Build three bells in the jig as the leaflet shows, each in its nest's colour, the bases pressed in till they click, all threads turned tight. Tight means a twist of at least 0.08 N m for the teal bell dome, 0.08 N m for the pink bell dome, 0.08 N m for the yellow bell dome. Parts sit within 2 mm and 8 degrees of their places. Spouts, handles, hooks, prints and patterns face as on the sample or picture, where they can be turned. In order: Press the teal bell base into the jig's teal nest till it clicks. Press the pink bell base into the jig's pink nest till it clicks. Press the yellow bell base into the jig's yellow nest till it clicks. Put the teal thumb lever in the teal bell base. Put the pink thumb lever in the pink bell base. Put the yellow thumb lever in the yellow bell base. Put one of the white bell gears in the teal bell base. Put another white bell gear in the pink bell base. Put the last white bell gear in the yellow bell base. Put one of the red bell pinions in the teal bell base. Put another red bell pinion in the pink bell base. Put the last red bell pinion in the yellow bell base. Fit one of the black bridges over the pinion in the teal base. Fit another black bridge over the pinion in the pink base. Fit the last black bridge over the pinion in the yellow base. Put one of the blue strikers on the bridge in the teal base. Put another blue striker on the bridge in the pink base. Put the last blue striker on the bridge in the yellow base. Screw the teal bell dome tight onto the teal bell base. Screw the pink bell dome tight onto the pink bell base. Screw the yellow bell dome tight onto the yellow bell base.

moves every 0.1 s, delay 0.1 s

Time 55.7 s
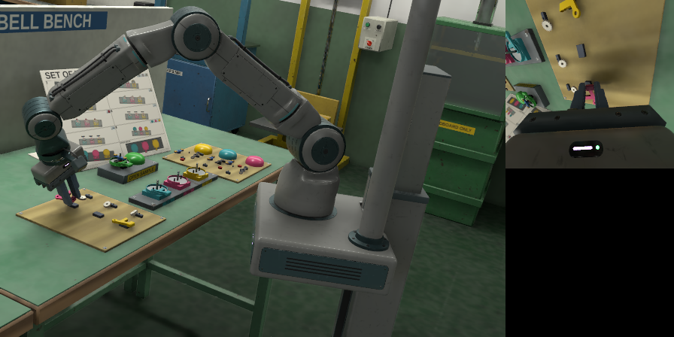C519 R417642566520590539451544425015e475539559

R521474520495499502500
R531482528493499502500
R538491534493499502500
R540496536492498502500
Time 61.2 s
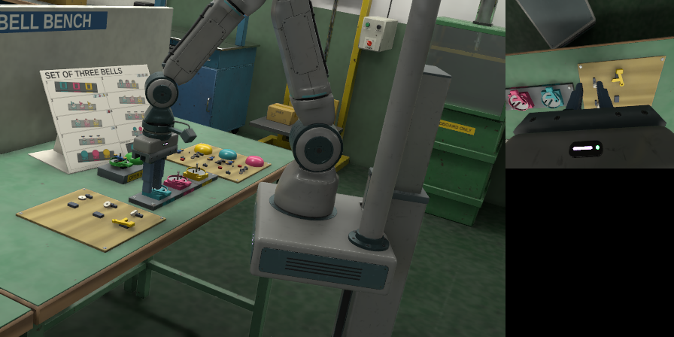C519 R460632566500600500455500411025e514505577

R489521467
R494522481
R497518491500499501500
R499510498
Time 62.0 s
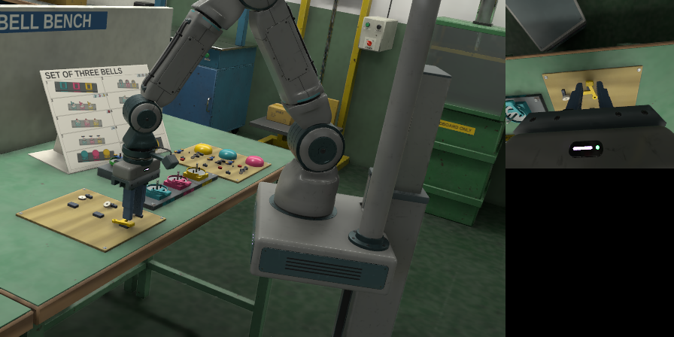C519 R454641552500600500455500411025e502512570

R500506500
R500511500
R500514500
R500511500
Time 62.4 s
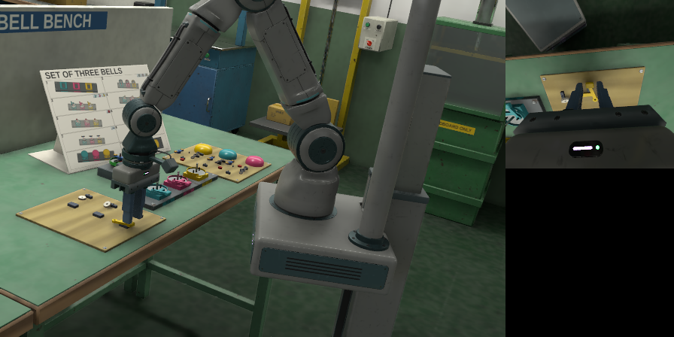C519 R454644552500600500455500411025e500513570

R501507500
R500504500
hold
hold
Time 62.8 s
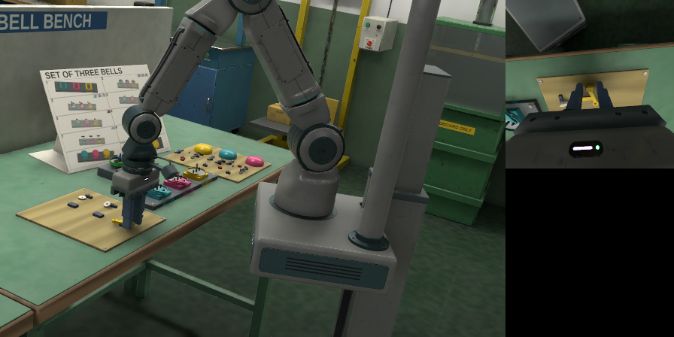C519 R454647552500600500455500411025e498515569

R500500500500500500483
hold
hold
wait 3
R500492501
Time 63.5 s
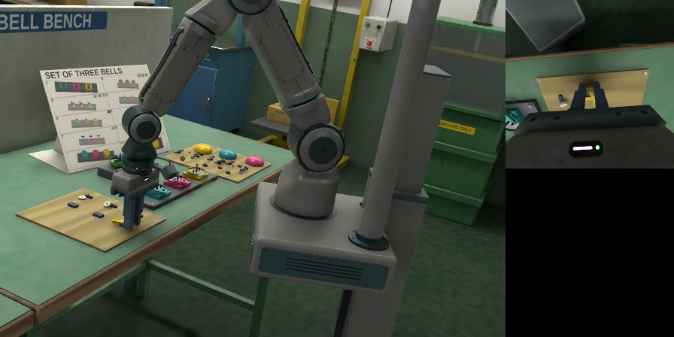C519 R454647552500600500455500411016e498515569

R500484502
R502474507
R505469514
R510472527
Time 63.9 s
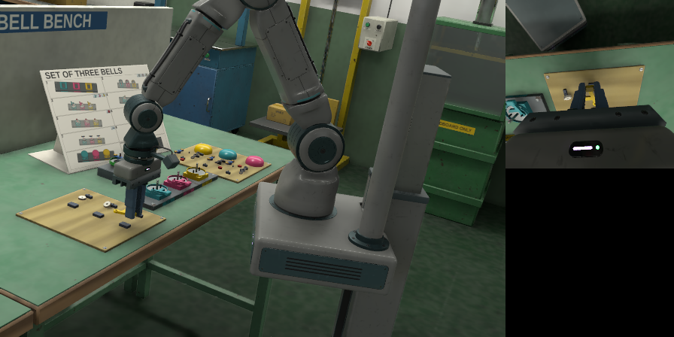C519 R455640553500600500455500410016e502512571

R515481540
R517491550
R518496553
R519499554
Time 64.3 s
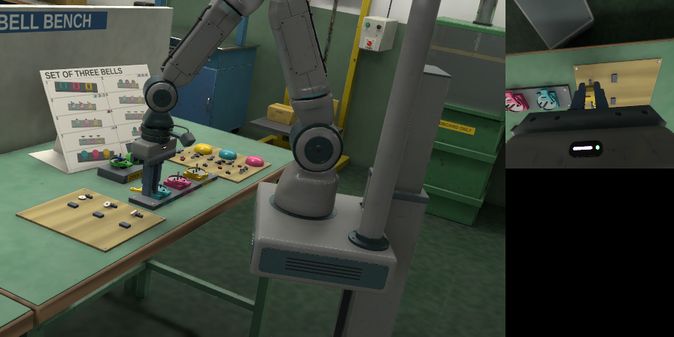C519 R461633569500600500455500411016e513505578

R519500554
R519500554
R519500554
R519500554
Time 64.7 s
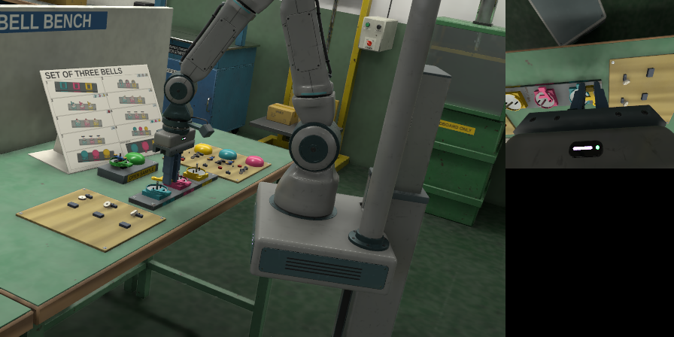C519 R470633591500600500455500411016e520503585

R519500554
R519500554
R519500554
R519500554
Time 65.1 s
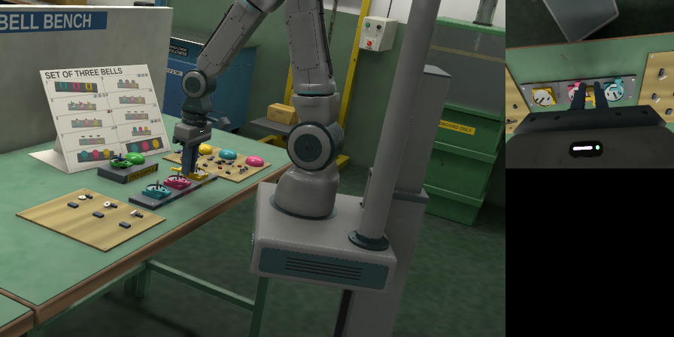C519 R479633612500600500455500411016e524502592

R519500553
R517501549
R515503542
R510506528
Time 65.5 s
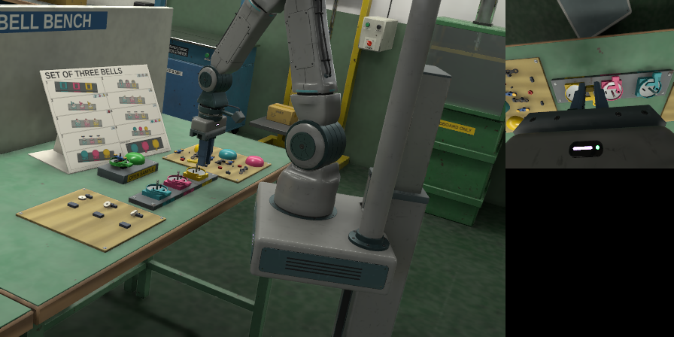C519 R488633632500600500455500411016e526503599

R505508516
R502506506
R501502502
hold
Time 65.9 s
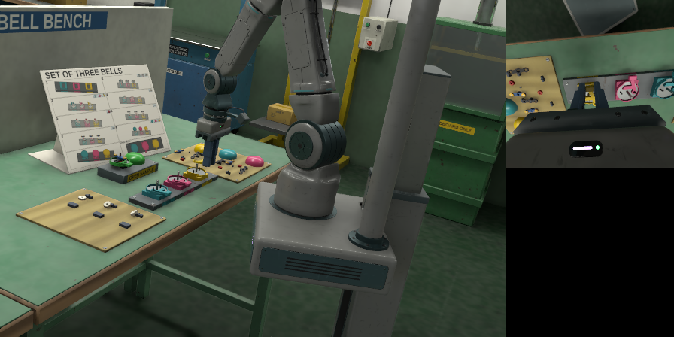C519 R490636638500600500455500411016e525504603

hold
hold
R500505499500499500500
R500510499
R500514500
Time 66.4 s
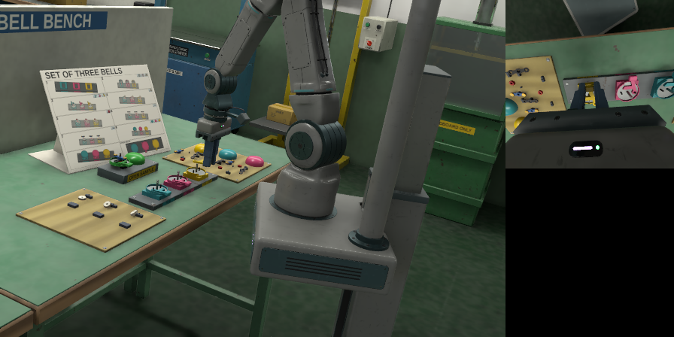C519 R490636638500600500456500410015e524504604

R499513500
R500510500
R500506500
R500505500
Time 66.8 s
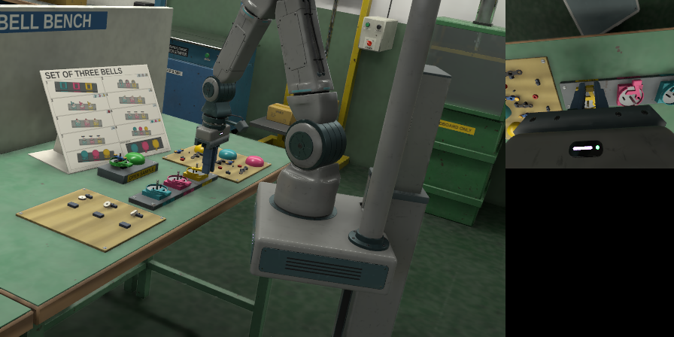C519 R490641638500600500456500410015e521506607

R500506500
R499506500
R500504500
R500502500
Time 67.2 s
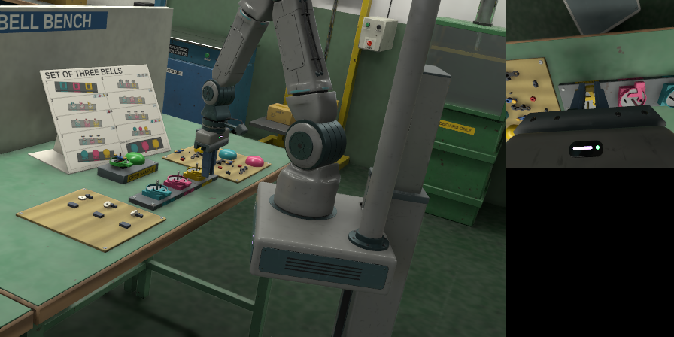C519 R490643638500600500456500410015e519507608

hold
hold
R500501500499500500510
R500501500499500500507
hold
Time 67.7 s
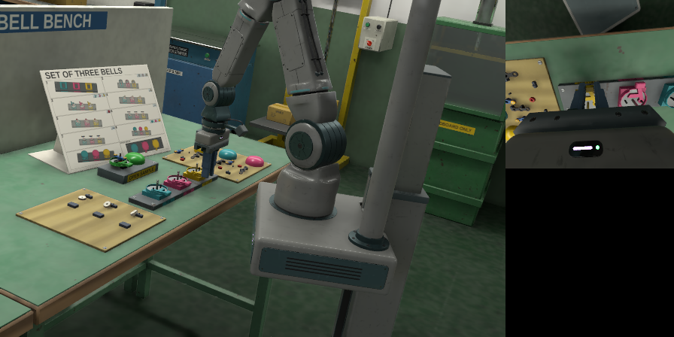C519 R490644638500600500456500410015e519508609

hold
hold
hold
R500500500
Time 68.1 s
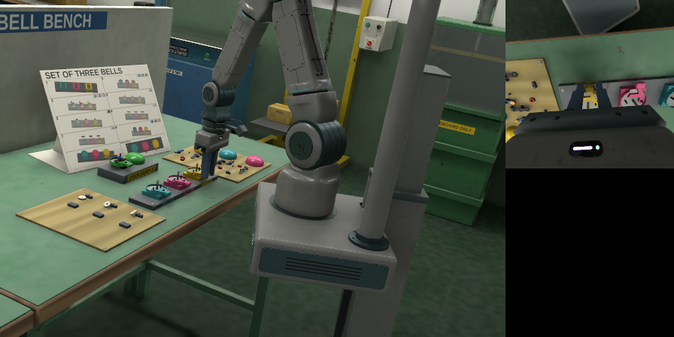C519 R490644638500600500456500410022e519508609

hold
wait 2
R500492500
R500483500
R498474497501499499500
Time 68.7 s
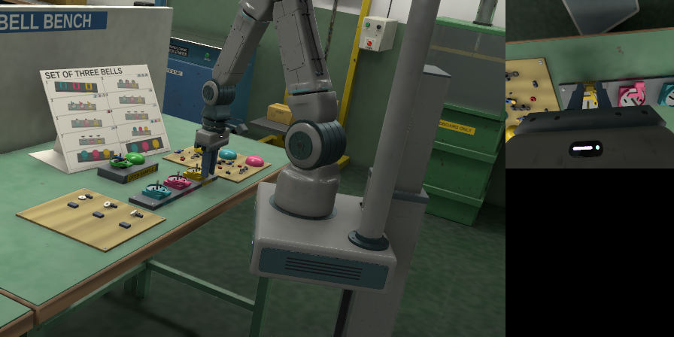C519 R490642638500600500456499410022e519507609

R495472490501499498503
R487478476500497495500
R480487462500496492500
R474495452500494489500
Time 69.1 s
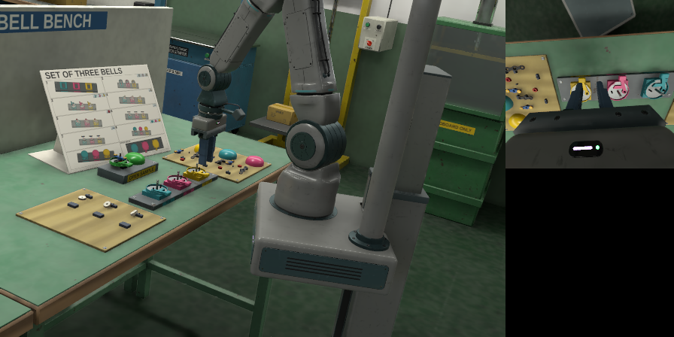C519 R487632632504600500459502409025e525503600

R472499448499494488500
R472500447499493487500
R471501447499493487500
R471501446498493488500e466515491
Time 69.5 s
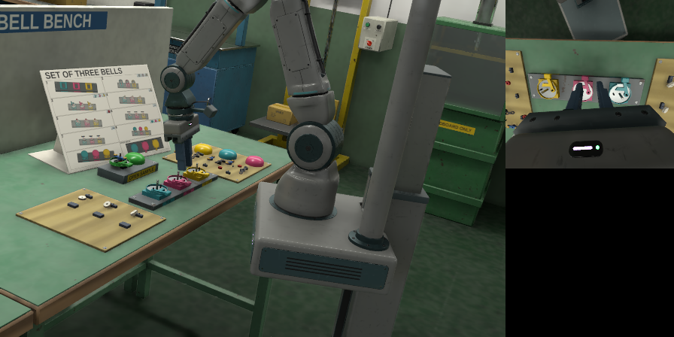C519 R474632612521598500468507406025e515506594

R472501447498494488500
R472500448498494488500
R471501447498494488500
R472503447497494488500
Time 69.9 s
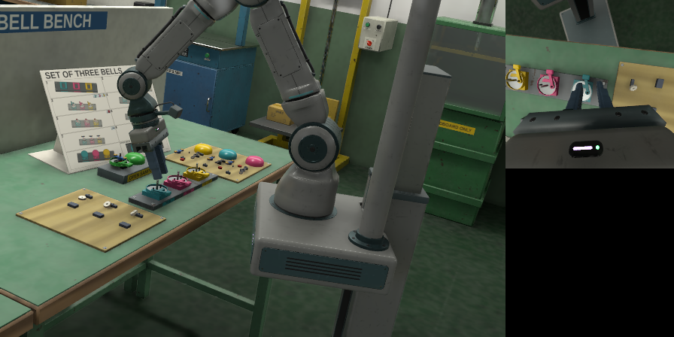C519 R461632591538593500478509403025e501512590

R474508450496494488500
R478516459496494488500
R483524470497495488500
R491524483498496491500
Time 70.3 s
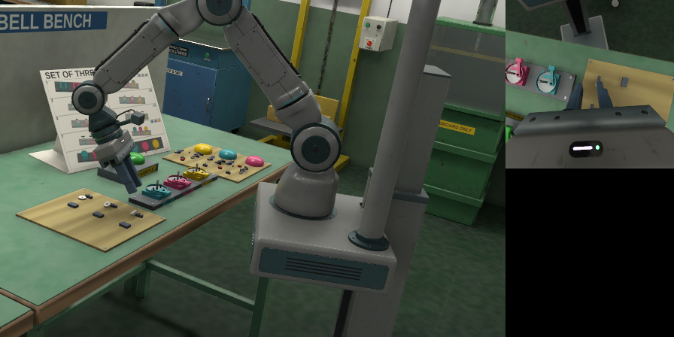C519 R450636573553585499488506401025e484525585

R496519492498498494500
R500510498
hold
hold
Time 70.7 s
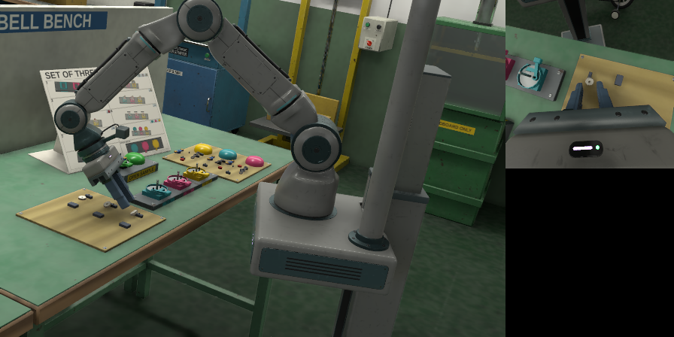C519 R448643570559580498491505401025e475535583

hold
R499500500500499500500
hold
R500500500
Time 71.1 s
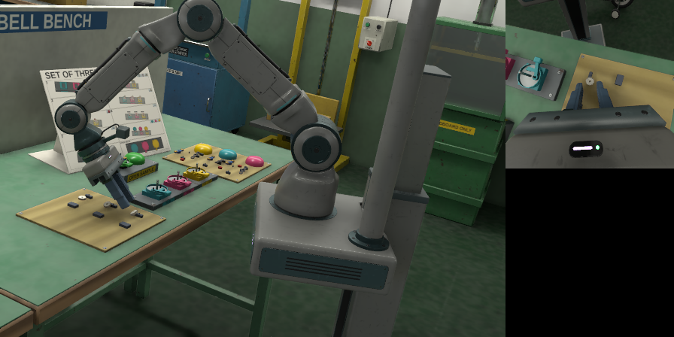C519 R448642570559581499491505400025e475535583

R502502500
R506507500
R508511500
R509511501
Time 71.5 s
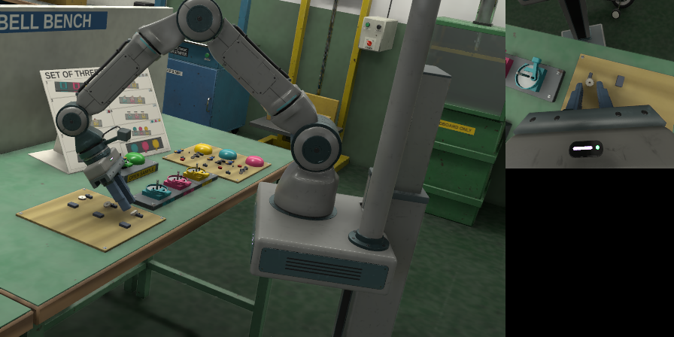C519 R450644570559581499491505400025e475535583

R506508501
R504505500
hold
R501501500
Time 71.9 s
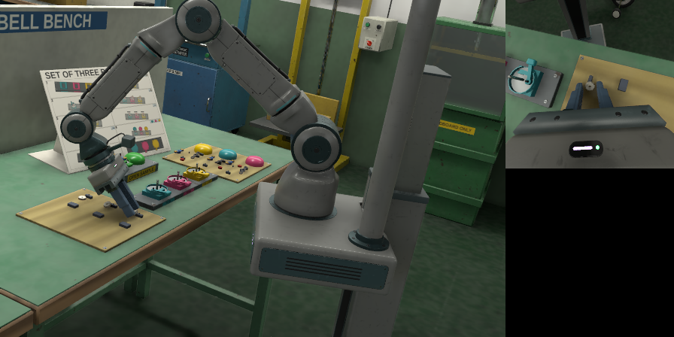C519 R452647570559581499491505400025e475536583

hold
R500500500500500500483
hold
hold
hold
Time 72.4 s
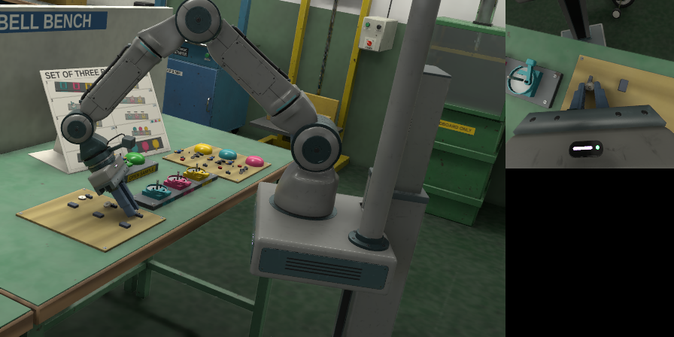C519 R452647570559581499491505400016e475536583

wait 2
R499496500
R499491500
R499486500
R500484501499500501500
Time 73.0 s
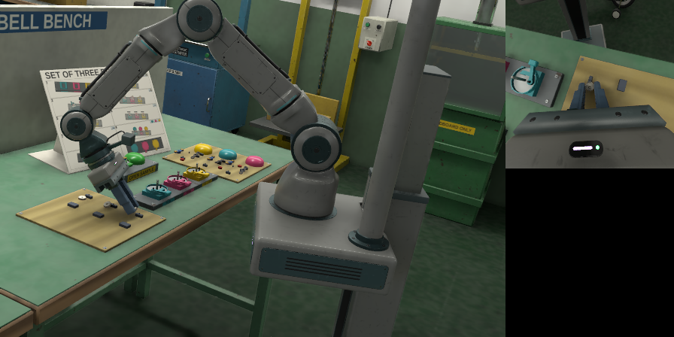C519 R452645570559581499491505400016e475535583

R501480504496495503500
R502476509492489506500
R504477516488481511500
R505482524485475515500
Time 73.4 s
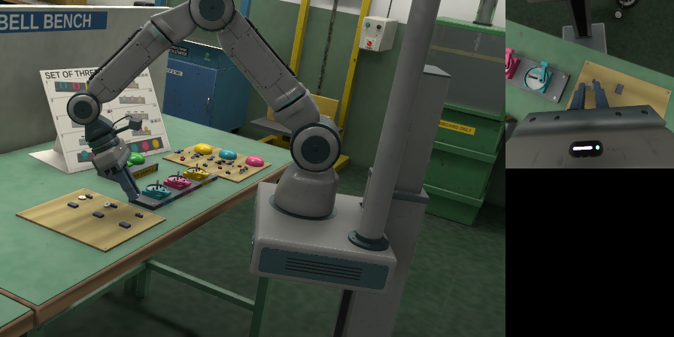C519 R452637572554584498501497400016e481528585

R508488533485470517500
R509493541486468517500
R511497547488468517500
R511499549490467518500
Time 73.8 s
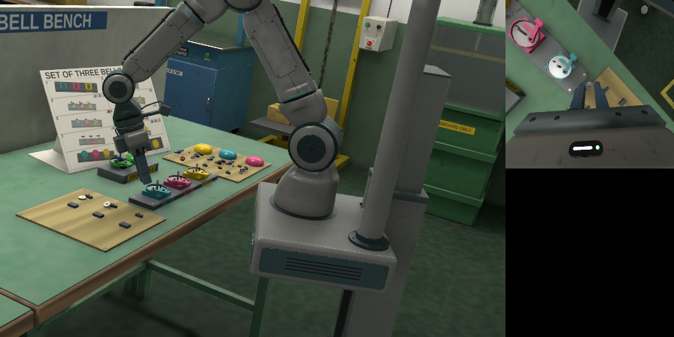C519 R456633586532595499544484412016e496516593

R511501545492466518500
R509503538494467517500
R506506526497472514500
R503507515499478511500
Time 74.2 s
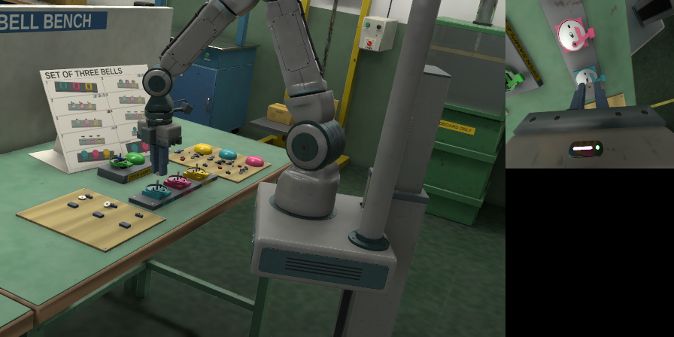C519 R462633603508600500581493442016e511508600

R501505506500488507500
hold
R500500500500499500500
hold
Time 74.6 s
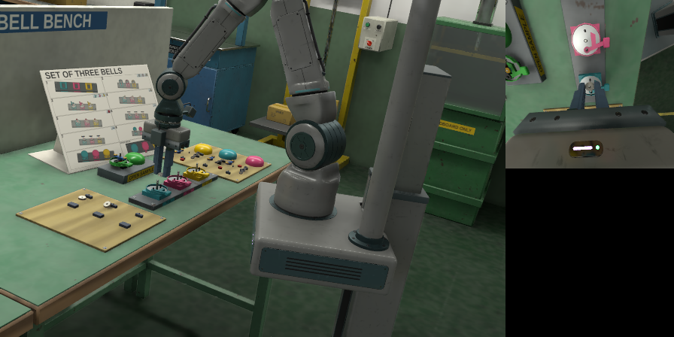C519 R462635605500600501589501455016e515507602

hold
R500505500500500499500
R501510500500500498500
R500514500
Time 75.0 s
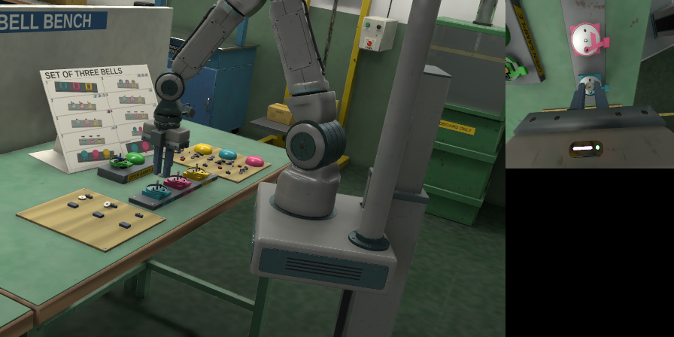C519 R462636605501600500589499455016e515507602

R500513500
R500510500
R500507500
R500504500
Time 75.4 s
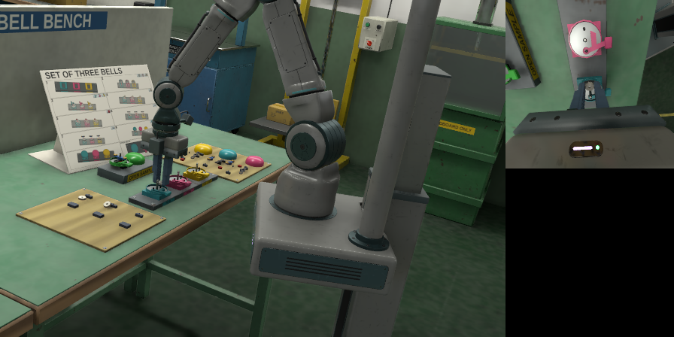C519 R462641605502600500589498455016e510510604

R500503500
hold
hold
hold
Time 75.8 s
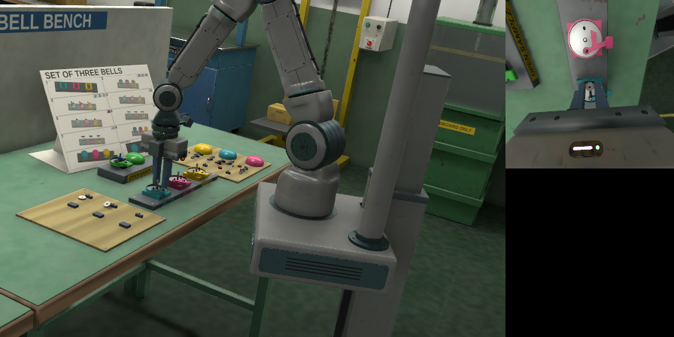C519 R462642605502600500589498455016e509510604

R500501500
hold
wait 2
R500500500500501500510
R500500500500501500508
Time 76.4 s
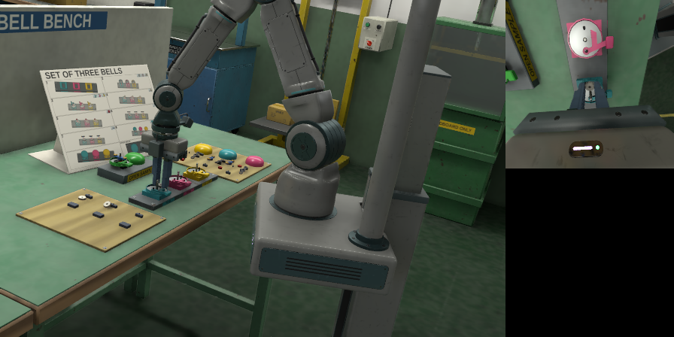C519 R462642605502600500589498455016e509511604

R500500500500500500500
hold
hold
hold
R501494500
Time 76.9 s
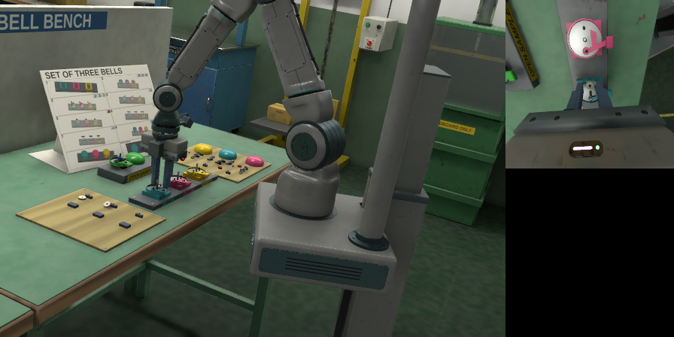C519 R462642605502600500589498455024e509511604

R500486500
R498478498501500500500
R494476493502500499500
R486481483505500497500
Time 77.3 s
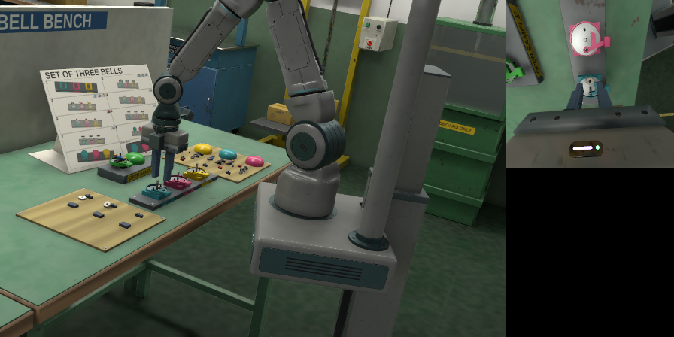C519 R462636605502600501589499455024e512508603

R478488474508500494500
R471494466509500493500
R467498462509500493500e464517483
R467501460510500494500e461521482
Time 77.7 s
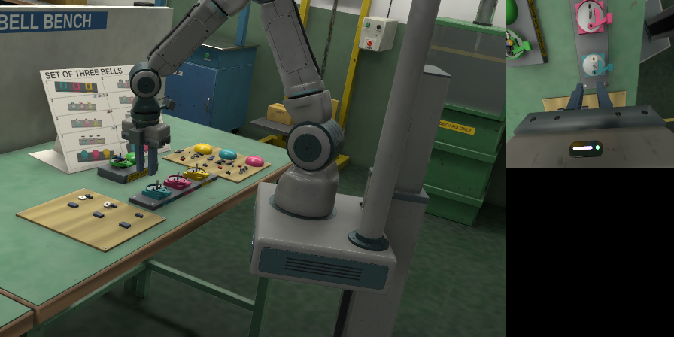C519 R452632594510599511589496454024e507509596

R467503461510500494500e460524479
R471506466510500494500
R476511471510500493500
R482517478510499493500
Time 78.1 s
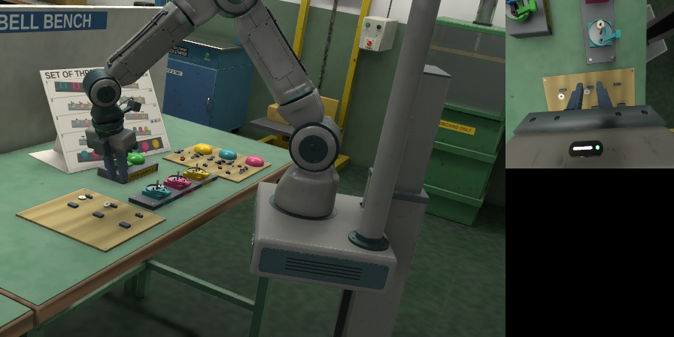C519 R439633580520595524588493454024e491519588

R486521484509499494500
R492519491507500496500
R497515496505500497500
R500508500503500498500
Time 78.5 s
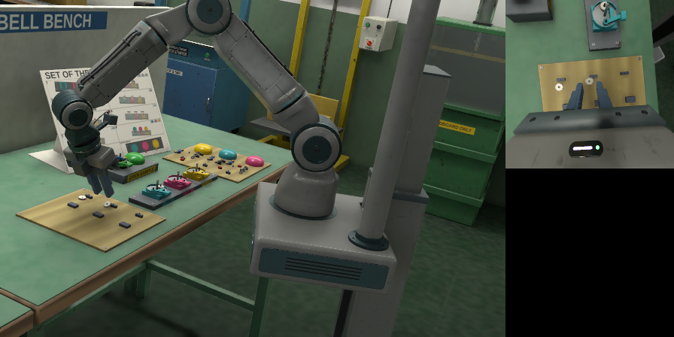C519 R433640574528590534588491453024e479530580

hold
hold
R500500500
hold
R500503501
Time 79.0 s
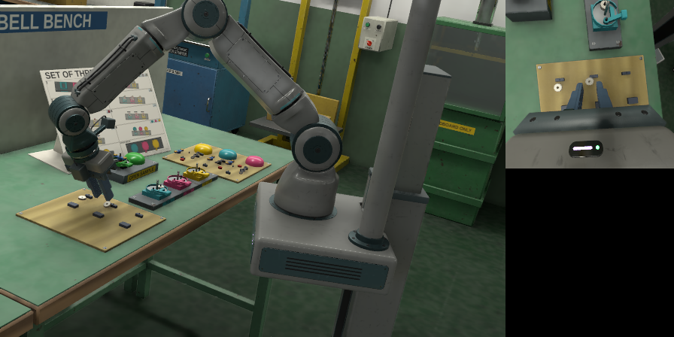C519 R433642574529589536588490453024e477533579

R502508504
R504512506
R504512506500500499500
R503509504
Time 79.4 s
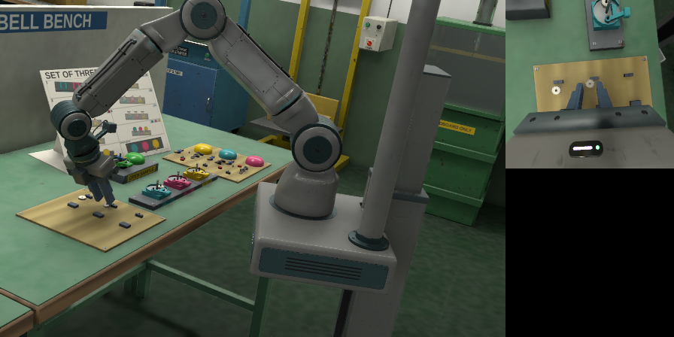C519 R434645576529589536588490453024e476534579

R502506502
hold
hold
R500500500500500500485
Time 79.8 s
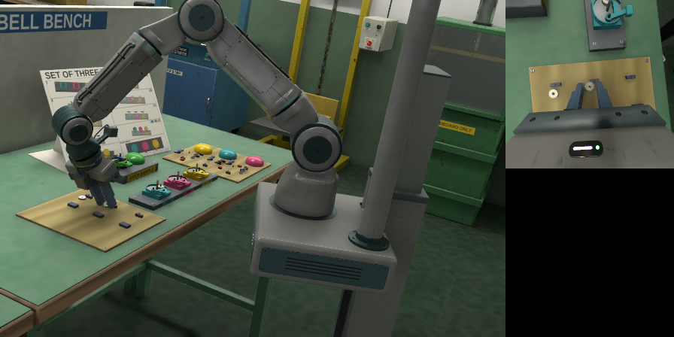C519 R435647577530588536588490453024e475535580

hold
hold
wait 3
R499496500
R499491499
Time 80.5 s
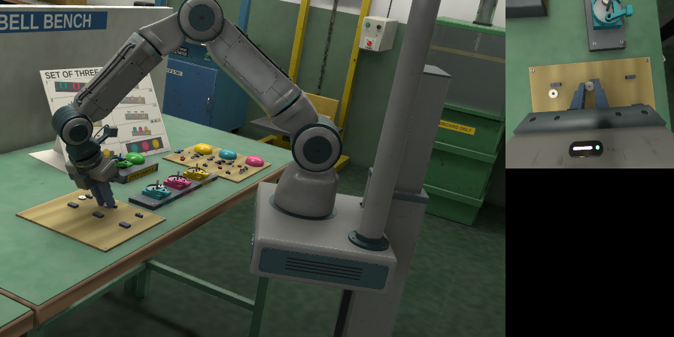C519 R435647577530588536588490453016e475535580

R499485499
R501480501
R504475506499500502500
R509472514496500503500
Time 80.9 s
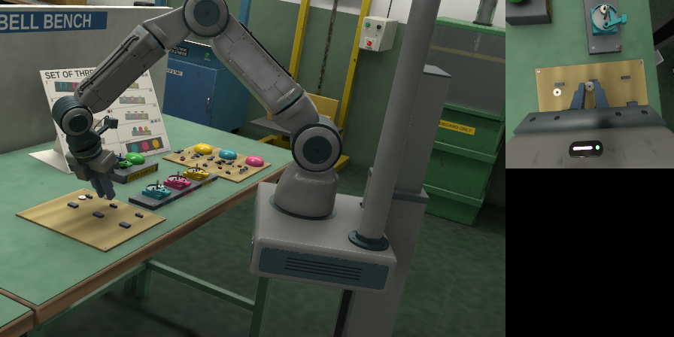C519 R435641577530589536588490453016e477532580

R518476526493500504500
R525484537492500505500
R530492545491500507500
R533497548491500507500
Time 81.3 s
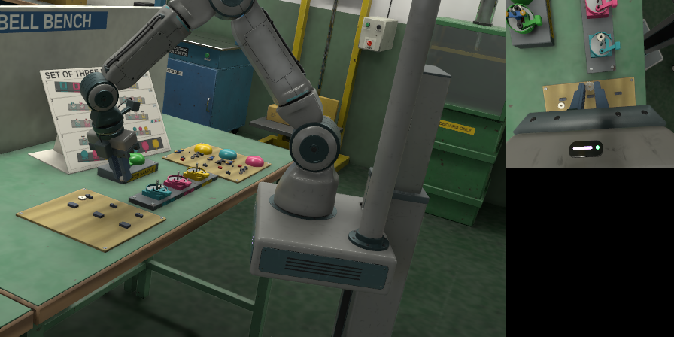C519 R443633588523593528588492454016e489520587

R534499550490500507500
R534500550490500506500
R534500551491501506500
R533500550491501506500
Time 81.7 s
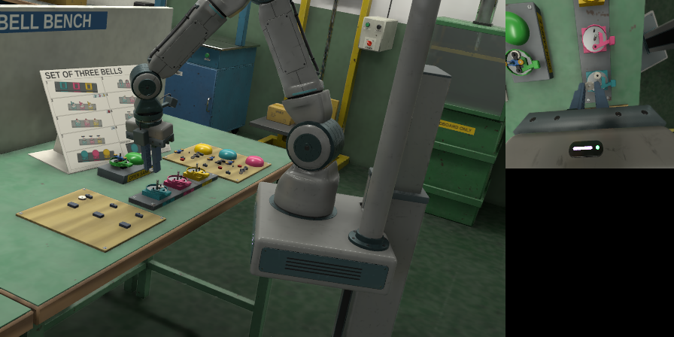C519 R458632607513598515589495455016e506510597

R531501545491500507500
R527502539491500507500
R519505528493500506500
R510507517495500504500
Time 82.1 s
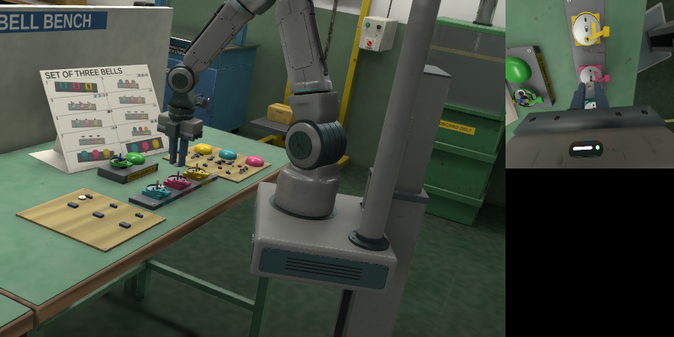C519 R471633623503600503589499454016e520506605

R504506507
R501503501
hold
hold
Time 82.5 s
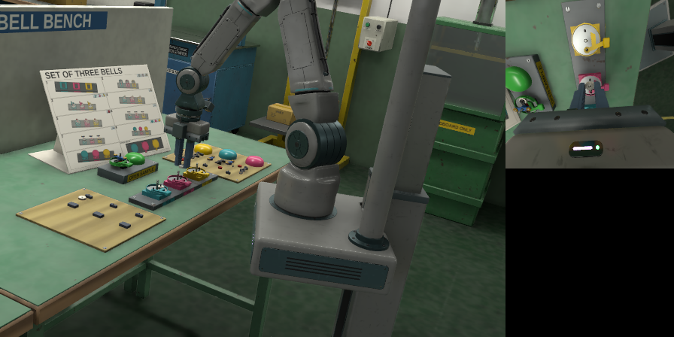C519 R473635626500600500589500455016e522506609

hold
R500504500500500499500
R500509500500500498500
R500513500500500498500
R500513500
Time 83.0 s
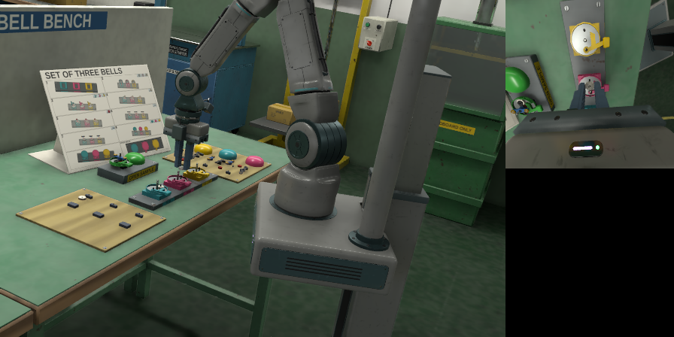C519 R473637626501600500589499455016e521507609

R500510499
R500507499
R500504500
R500503500
